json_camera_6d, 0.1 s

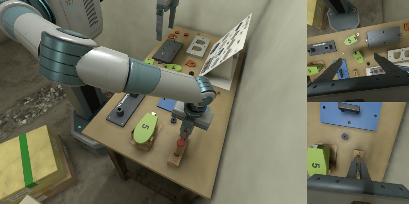R 128 132 666, -3 63 78, 90 36 -26, 12. L 59 -350 807, -3 63 78, 46 -68 56, 128. Base. Camera 1477, 3 -63 -78
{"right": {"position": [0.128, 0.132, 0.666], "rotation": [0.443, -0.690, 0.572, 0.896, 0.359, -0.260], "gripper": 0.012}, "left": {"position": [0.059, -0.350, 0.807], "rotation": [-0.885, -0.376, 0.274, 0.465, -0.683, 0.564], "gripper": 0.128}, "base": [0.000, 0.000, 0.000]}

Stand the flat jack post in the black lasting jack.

{"right": {"position": [0.128, 0.129, 0.662], "rotation": [0.442, -0.691, 0.572, 0.897, 0.358, -0.260], "gripper": 0.000}, "left": {"position": [0.059, -0.350, 0.807], "rotation": [-0.885, -0.376, 0.274, 0.465, -0.683, 0.563], "gripper": 0.128}, "base": [0.000, 0.000, 0.000]}
